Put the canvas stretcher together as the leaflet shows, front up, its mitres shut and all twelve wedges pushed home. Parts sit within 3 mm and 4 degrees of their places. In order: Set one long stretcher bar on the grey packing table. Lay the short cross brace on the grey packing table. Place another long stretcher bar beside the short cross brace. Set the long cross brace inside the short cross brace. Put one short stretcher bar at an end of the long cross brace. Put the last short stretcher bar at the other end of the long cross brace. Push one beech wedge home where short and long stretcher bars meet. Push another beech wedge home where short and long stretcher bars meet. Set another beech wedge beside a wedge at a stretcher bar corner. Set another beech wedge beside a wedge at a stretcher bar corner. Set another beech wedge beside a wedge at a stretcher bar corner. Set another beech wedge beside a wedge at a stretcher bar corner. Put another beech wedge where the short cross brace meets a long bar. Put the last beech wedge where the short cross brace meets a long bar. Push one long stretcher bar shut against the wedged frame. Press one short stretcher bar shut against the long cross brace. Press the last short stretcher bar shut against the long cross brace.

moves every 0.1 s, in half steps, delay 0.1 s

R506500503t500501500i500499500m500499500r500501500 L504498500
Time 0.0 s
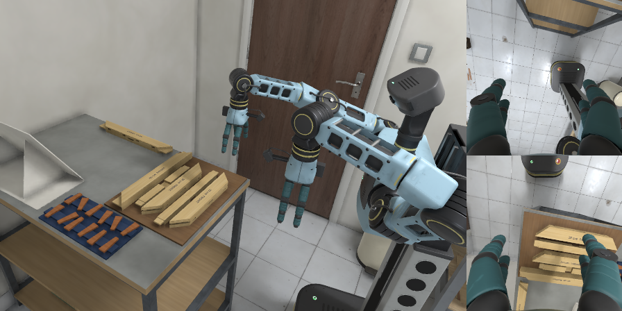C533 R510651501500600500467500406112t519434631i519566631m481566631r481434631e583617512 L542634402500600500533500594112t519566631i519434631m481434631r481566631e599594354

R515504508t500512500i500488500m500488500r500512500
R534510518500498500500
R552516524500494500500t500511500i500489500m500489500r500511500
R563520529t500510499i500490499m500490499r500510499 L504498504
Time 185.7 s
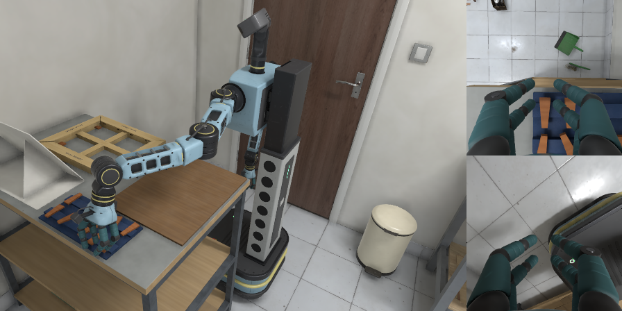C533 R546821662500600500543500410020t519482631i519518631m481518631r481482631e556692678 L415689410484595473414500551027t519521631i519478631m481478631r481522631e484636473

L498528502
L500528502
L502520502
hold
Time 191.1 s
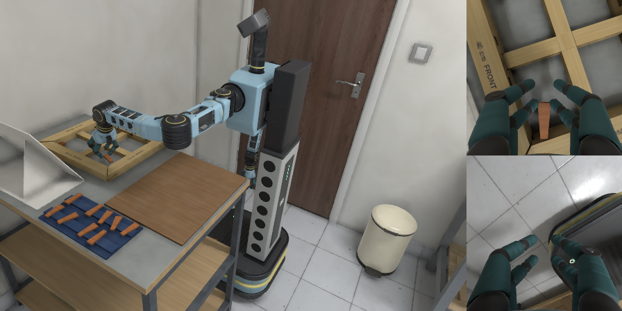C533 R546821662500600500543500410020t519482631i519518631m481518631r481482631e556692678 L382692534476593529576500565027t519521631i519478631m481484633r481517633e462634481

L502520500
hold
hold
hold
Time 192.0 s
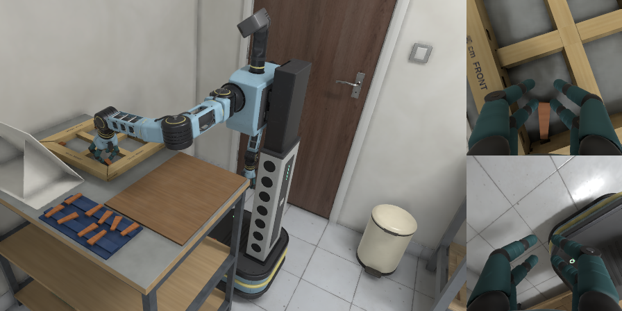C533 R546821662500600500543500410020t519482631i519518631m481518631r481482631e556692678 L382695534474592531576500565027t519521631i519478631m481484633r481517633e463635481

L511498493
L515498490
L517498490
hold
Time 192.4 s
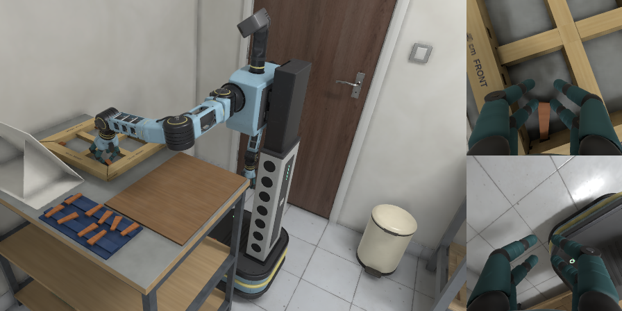C533 R546821662500600500543500410020t519482631i519518631m481518631r481482631e556692678 L383695533473591531576500565027t519521631i519478631m481484633r481517633e465634479

L508498497
hold
hold
hold
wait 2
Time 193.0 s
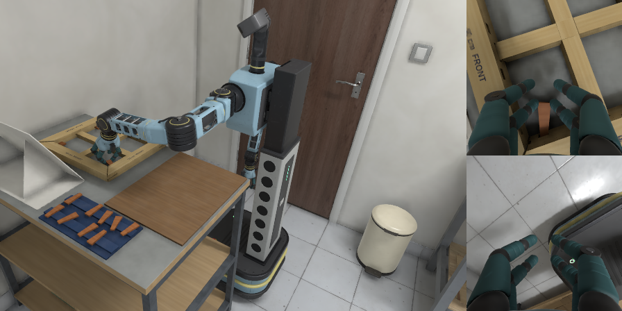C533 R546821662500600500543500410020t519482631i519518631m481518631r481482631e556692678 L384695532473591531576500565027t519521631i519478631m481484633r481517633e466634479

L504498498
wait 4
L506498497500502500500
L511498495
L511498495
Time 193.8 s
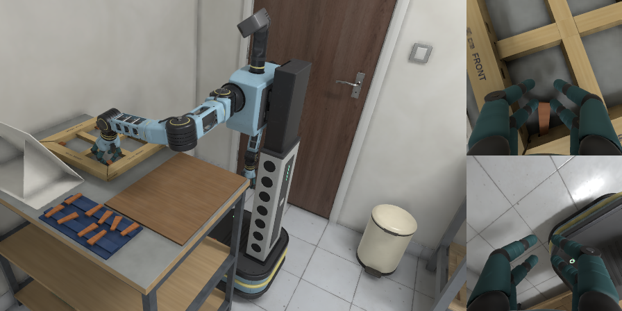C533 R546821662500600500543500410020t519482631i519518631m481518631r481482631e556692678 L385695531474591531577500564027t519521631i519478631m481484633r481517633e467634479

hold
L504498498
hold
hold
Lm500497500r500512500
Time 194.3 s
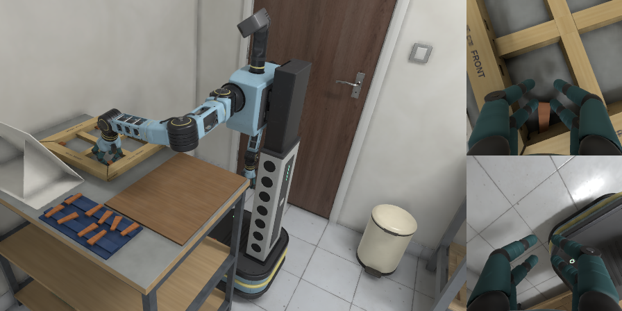C533 R546821662500600500543500410020t519482631i519518631m481518631r481482631e556692678 L386695531474591531577500564027t519521631i519478631m481484633r481517633e467634478

Lm500496500r500511500
Lm500495500r500510499
Lm500497500r500508499
Lm500499499r500503499
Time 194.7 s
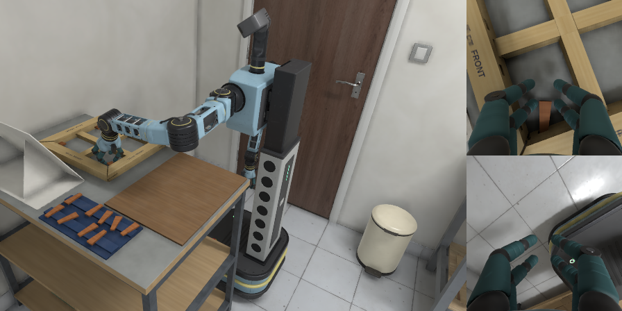C533 R546821662500600500543500410020t519482631i519518631m481518631r481482631e556692678 L386695531474591531577500564027t519521631i519478631m481480633r481526633e467634478

Lm500501499r500500499
hold
hold
Lm500500499
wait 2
L495500508
L490502517500498500500
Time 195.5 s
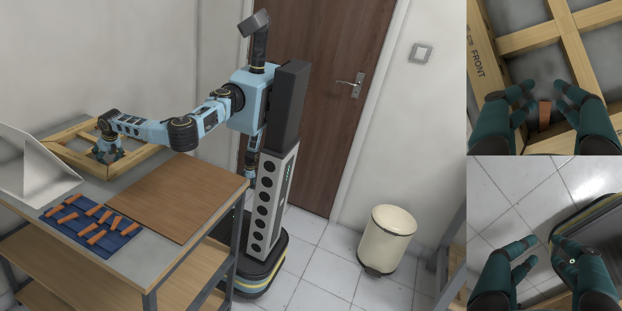C533 R546821662500600500543500410020t519482631i519518631m481518631r481482631e556692678 L386695531474591531577500564027t519521631i519478631m481481631r481527631e467634478

L489502523498488498500
L493502523497478494500
L500500522497468490500
L504498519497464488500
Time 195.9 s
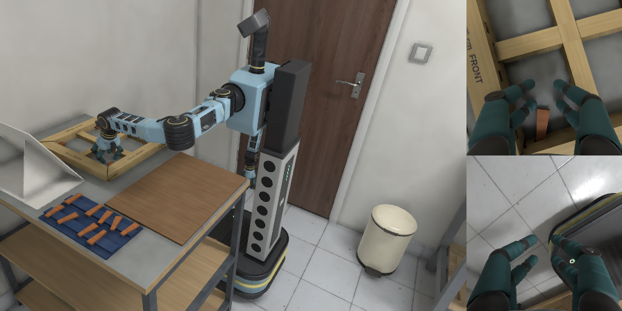C533 R546821662500600500543500410020t519482631i519518631m481518631r481482631e556692678 L384696534474592528570498571027t519521631i519478631m481480631r481527631e463634480

L508498515495462487500
L509498513495462487500
L508498503497472492500
L507498495498482496500
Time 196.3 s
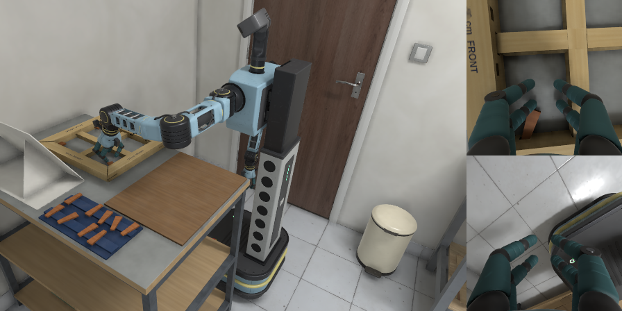C533 R546821662500600500543500410020t519482631i519518631m481518631r481482631e556692678 L385696536475595521554496584027t519521631i519478631m481480631r481527631e461634482

L504496486
L502496482
L502496480
L502496480
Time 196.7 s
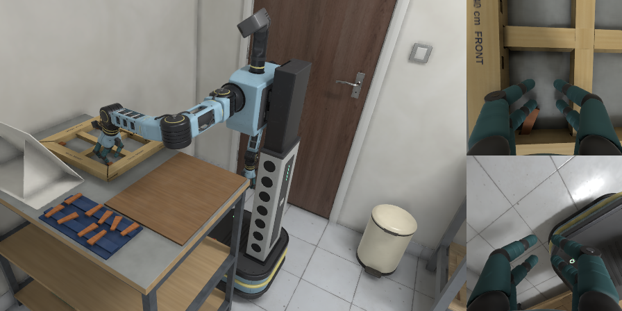C533 R546821662500600500543500410020t519482631i519518631m481518631r481482631e556692678 L385696534475595520551496586027t519521631i519478631m481480631r481527631e462634481

L504496480m500500501
L506496481
L508498483
L510498485
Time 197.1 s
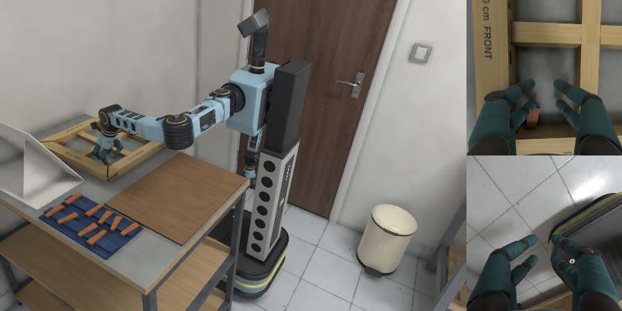C533 R546821662500600500543500410020t519482631i519518631m481518631r481482631e556692678 L385695531475595520551496586027t519521631i519478631m481480632r481527631e464634480

L511498489e511506495
L511496491e511506495
L511498495m500500499e506504497
L506498499e502500498
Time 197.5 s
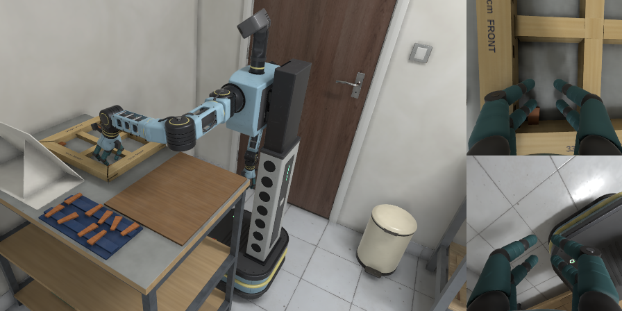C533 R546821662500600500543500410020t519482631i519518631m481518631r481482631e556692679 L387695529475595520551496586027t519521631i519478631m481480632r481527631e466635479

L500498502e496500502
L496494504e491500505
L494474503e494500503
L494452499e496498502
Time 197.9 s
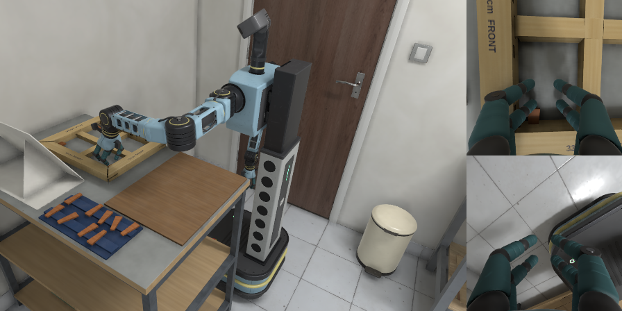C533 R546821662500600500543500410020t519482631i519518631m481518631r481482631e556692679 L386694529475595520551496586027t519521631i519478631m481481631r481527631e465635479

L485444486e496498504
L477450475e491498505
L478466478e489498505
Le494500503
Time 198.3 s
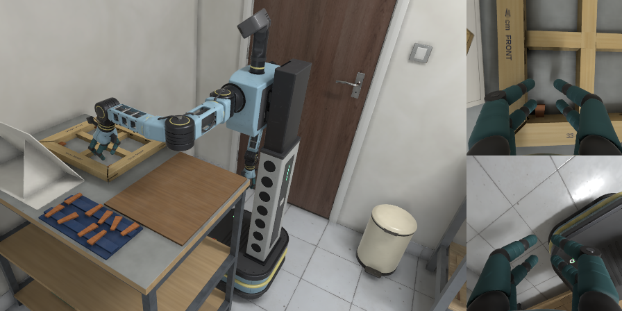C533 R546821662500600500543500410020t519482631i519518631m481518631r481482631e556692679 L383686526475595520551495586027t519521631i519478631m481481631r481527631e464634480

hold
hold
hold
hold
L511494459498482500500m500498500r500494500
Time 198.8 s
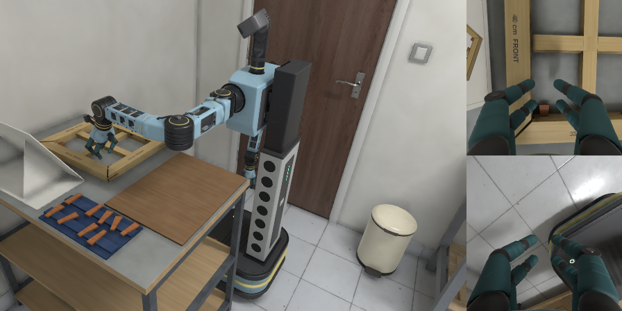C533 R546821662500600500543500410020t519482631i519518631m481518631r481482631e556692679 L382686526475595520551496586027t519521631i519478631m481481631r481527631e464634480

L519488416498466500500
Re500500498 L527486382498452500500e566506471
L530488371498446502500e567508473
L530494371498444500500e565508477
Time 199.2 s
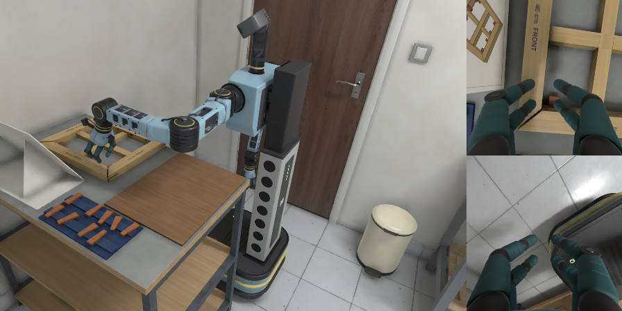C533 R546821662500600500543500410020t519482631i519518631m481518631r481482631e556692679 L385684513472595514534496594027t519521631i519478631m481479631r481522631e473635476

L528498368498444500500e560504480
L528498368498444500500e552504486
L528498368498444500500
L528498368498444500500
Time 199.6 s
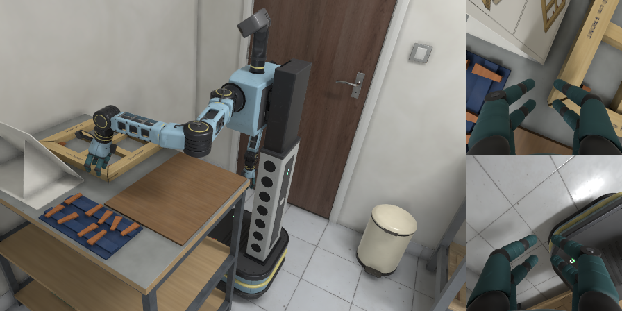C533 R546821662500600500543500410020t519482631i519518631m481518631r481482631e556692678 L389684491469595504503496600027t519521631i519478631m481479631r481521631e482636473

L528498368496444500500
L528500370496444500500
L528502370496444500500e516500498
L528502368496444500500e510500497
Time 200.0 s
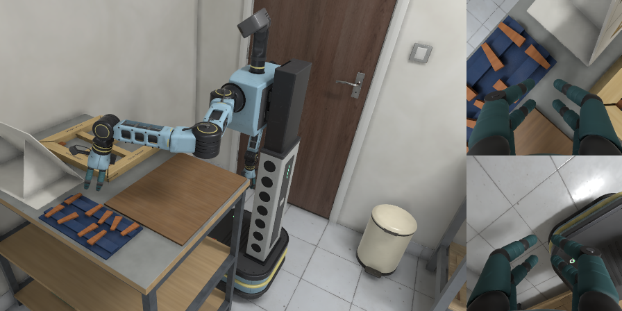C533 R546821662500600500543500410020t519482631i519518631m481518631r481482631e556692678 L394684469470595494472497596027t519521631i519478631m481479631r481521631e487635472

L528504368496444500500e504504500
L528504368496444500500
L526504370498444500500
L526506370496444500500
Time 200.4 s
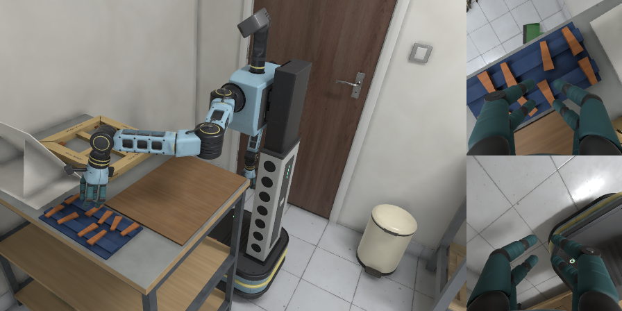C533 R546821662500600500543500410020t519482631i519518631m481518631r481482631e556692678 L398685447474595484443498582027t519521631i519478631m481479631r481521631e487635472

L526508370496444500500
L526512372496446500500
L523514382496450498500
L517512417496464500500
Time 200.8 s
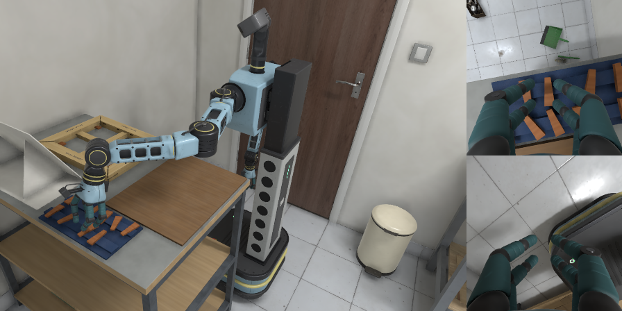C533 R546821662500600500543500410020t519482631i519518631m481518631r481482631e556692678 L403687425481595477421499561027t519521631i519478631m481479631r481521631e480634474

L509504457496480500500
hold
hold
hold
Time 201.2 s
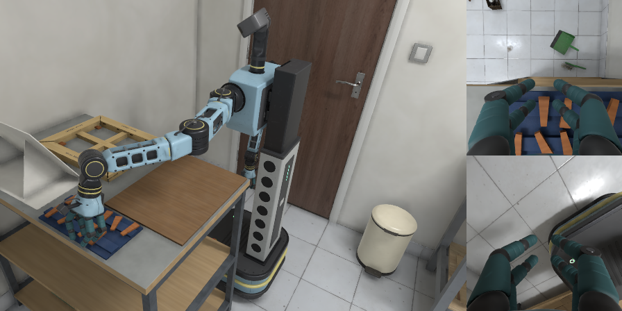C533 R546821662500600500543500410020t519482631i519518631m481518631r481482631e556692678 L404688417484595474414500551027t519521631i519478631m481479631r481521631e476634475

hold
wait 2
L500500502
hold
hold
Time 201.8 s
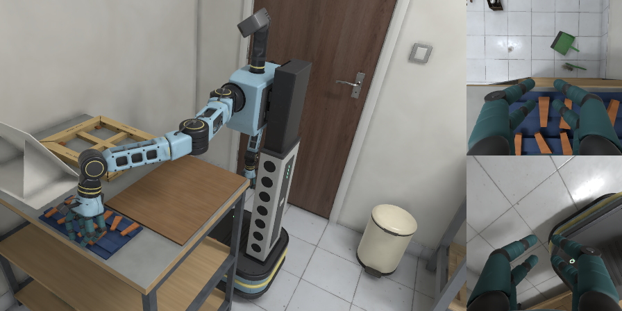C533 R546821662500600500543500410020t519482631i519518631m481518631r481482631e556692678 L404688417485595473414500551027t519521631i519478631m481479631r481521631e476634475

hold
hold
L502514500
L502528500
L502534500e496514502
